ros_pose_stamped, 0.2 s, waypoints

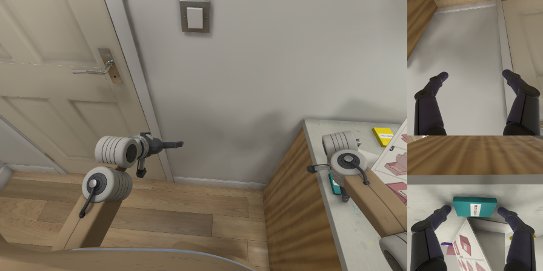R 478 -345 15, 7 -47 -88, 99 15 1, 91, tips 0 -55 146, 0 52 146. L 415 256 110, 67 -3 -74, -8 99 -11, 106, tips 0 61 146, 0 -61 147. Base. Head 16 53. Camera 85 21 653, 58 16 -80, 27 -96 0
right_pose: {position: {x: 0.4783, y: -0.3450, z: 0.0152}, orientation: {x: 0.635, y: 0.733, z: -0.157, w: 0.186}}
right_gripper: {position: 0.0905}
right_thumb: {thumb_x: 0.0000, thumb_y: -0.0549, thumb_z: 0.1460}
right_index: {index_x: 0.0000, index_y: 0.0523, index_z: 0.1464}
left_pose: {position: {x: 0.4146, y: 0.2562, z: 0.1098}, orientation: {x: -0.056, y: 0.932, z: -0.036, w: 0.358}}
left_gripper: {position: 0.1058}
left_thumb: {thumb_x: 0.0000, thumb_y: 0.0613, thumb_z: 0.1459}
left_index: {index_x: 0.0000, index_y: -0.0611, index_z: 0.1467}
base: {forward: 0.0000, left: 0.0000, turn_left: 0.000}
head: {pan: 0.278, tilt: 0.927}

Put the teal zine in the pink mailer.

right_pose: {position: {x: 0.4776, y: -0.3453, z: 0.0146}, orientation: {x: 0.635, y: 0.735, z: -0.153, w: 0.183}}
right_gripper: {position: 0.0787}
right_thumb: {thumb_x: 0.0000, thumb_y: -0.0490, thumb_z: 0.1461}
right_index: {index_x: 0.0000, index_y: 0.0463, index_z: 0.1471}
left_pose: {position: {x: 0.4151, y: 0.2558, z: 0.1098}, orientation: {x: -0.056, y: 0.933, z: -0.037, w: 0.355}}
left_gripper: {position: 0.1057}
left_thumb: {thumb_x: 0.0000, thumb_y: 0.0605, thumb_z: 0.1464}
left_index: {index_x: 0.0000, index_y: -0.0606, index_z: 0.1462}
base: {forward: 0.0006, left: 0.0003, turn_left: 0.000}
head: {pan: 0.276, tilt: 0.926}
